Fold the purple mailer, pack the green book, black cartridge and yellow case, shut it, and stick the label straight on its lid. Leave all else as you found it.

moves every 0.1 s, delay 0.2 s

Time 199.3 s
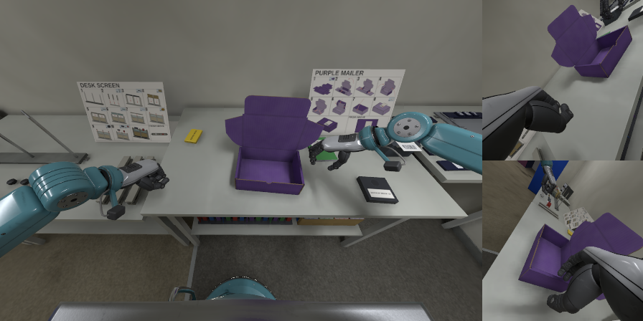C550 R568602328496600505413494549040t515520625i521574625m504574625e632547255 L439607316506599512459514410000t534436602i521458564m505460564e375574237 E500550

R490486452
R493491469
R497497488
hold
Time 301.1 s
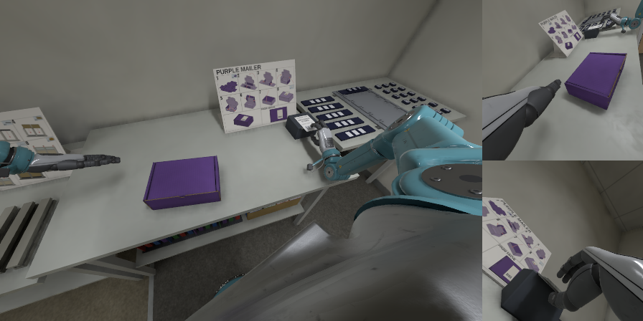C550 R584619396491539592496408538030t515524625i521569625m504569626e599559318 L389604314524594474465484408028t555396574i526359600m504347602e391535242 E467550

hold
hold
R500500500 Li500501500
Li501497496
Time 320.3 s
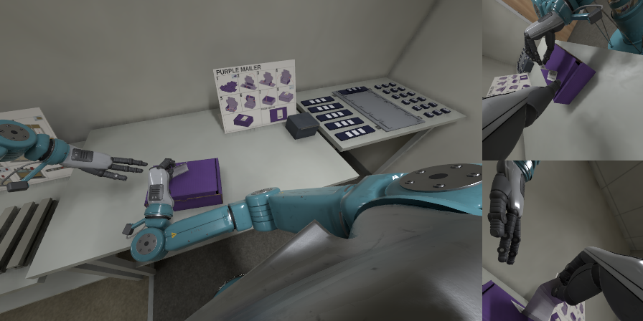C550 R445601327497547588498412547000t515535624i520548625m504552625e518598292 L394608327476594525405484472028t555396574i526360601m504347602e393538245 E467550

R499500502t502510497i500497499 L508503494
R498501505t502514496i500495498m500495498 L516506489
R498502507t502515495e497496504 L519507485
R498502507t502516495i499494498m500494497e497495506 L520507485500499500500
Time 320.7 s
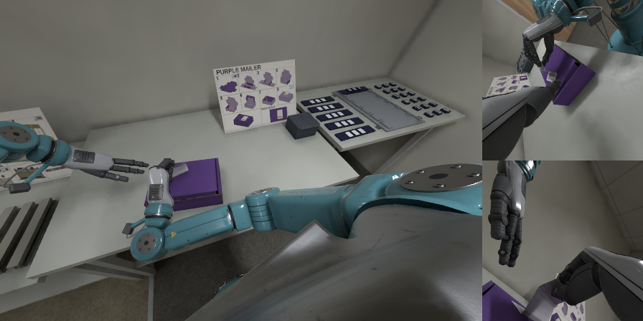C550 R445601328497547588498412547000t515535624i521547624m504552626e517597293 L397609325476594525405483472028t555396574i526360601m504347602e391536243 E467550

R498502507e496495507 L520507486
R498502506e497495506 L519508486
R499501505 L512507491
R500501503 L504508496
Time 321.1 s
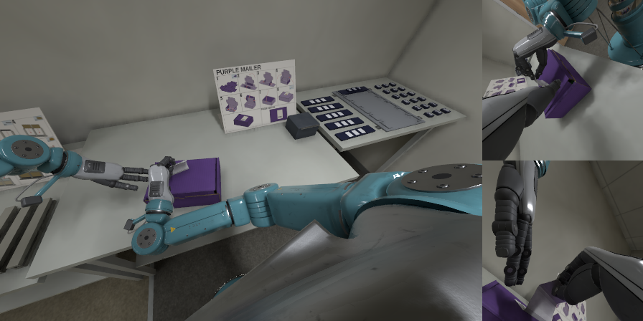C550 R444602331497547588498412547000t515536624i520546624m504551625e516595295 L405612319476594525406483471028t555396574i526360601m504347602e389533239 E467550

R500501503 L500508500
R499501502 L499508501
R500501502 L499509500i501497496
R500501502 L498509500
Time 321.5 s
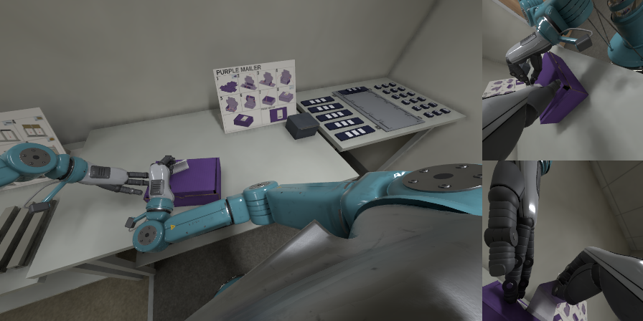C550 R443602332497547588498412547000t515536624i520546624m504551625e516595296 L406615318476594525406484471029t555396574i526358600m504347602e388535239 E467550

R500501503 L498510500i502498496
L499510500i502502501
R500500503t503515495i500497499m500495498 L499510500i503499497
L498510500i503499496
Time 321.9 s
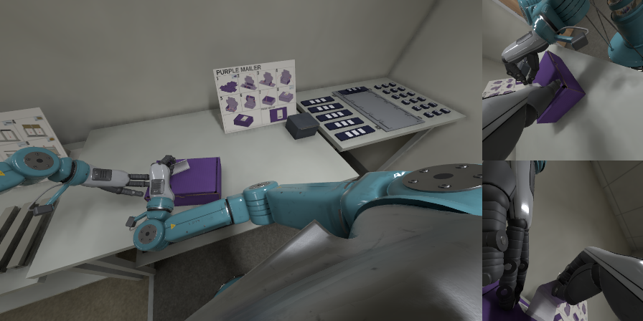C550 R443603333497547588498412547000t515537624i520545624m504550625e516595296 L405618318477594525406485471029t555396574i525357598m504347602e388537239 E467550

R499501502i500495498m500498499 L497509499
L498509499m500501502
R499501501 L499507499499500501500i502501498m501501502
hold
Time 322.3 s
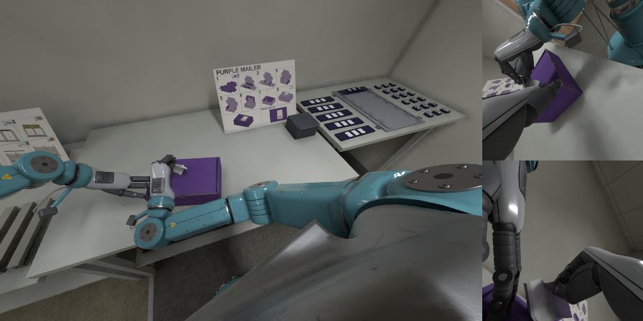C550 R443603334497547588498412547000t515538624i521547625m504548624e516595296 L405621318477594526406485471032t555396574i527355593m503344599e389539239 E467550

L500505500i502501501m502504505
Li501501502
Li501501503
R500500501i499492497m500500501 Li501502504m503505506
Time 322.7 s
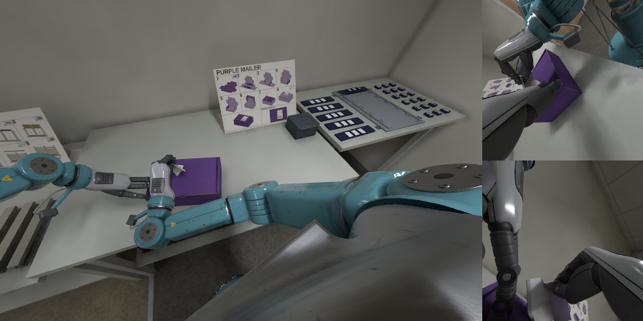C550 R443603334497547588498412547000t515538624i521547625m504548624e516595296 L405621318478594526405486471032t555396574i528355592m503344599e388540239 E467550

R499498503 Lm503505506
R498496504 Li500502504m503506507
R497496505i499493497m500497498 Lm503506507
R497497505 Li500502504m504506507
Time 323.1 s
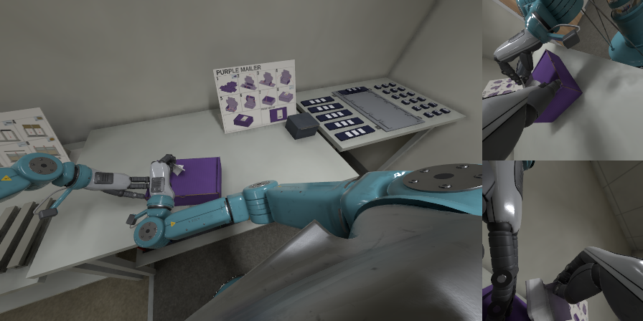C550 R443602335497547588498412547000t515538624i521547625m504548625e516595296 L405621318479594526405487471031t555396574i528355594m503345600e388540239 E467550

R497497505
R497496504e496495505 Li500503504
R497496504e495493506 Lm504506506
R497496505t504513495m501499499e496493506
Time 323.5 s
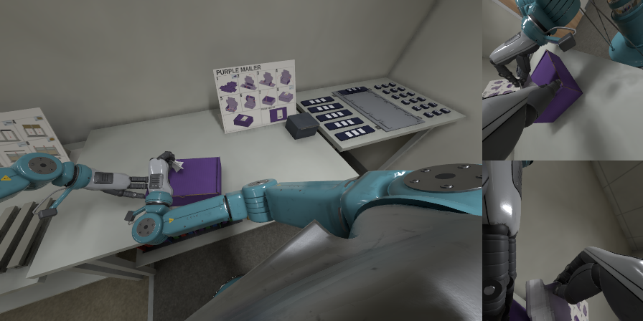C550 R441601336497547588498412547000t515538624i521547624m504547624e515593297 L405621318479594526405487471031t555396574i527355596m504346601e388540239 E467550

R497496505e496494505 Lm504506506
R497497504e497496504
R497496504 Li499503503
R497496504 Lm504506507
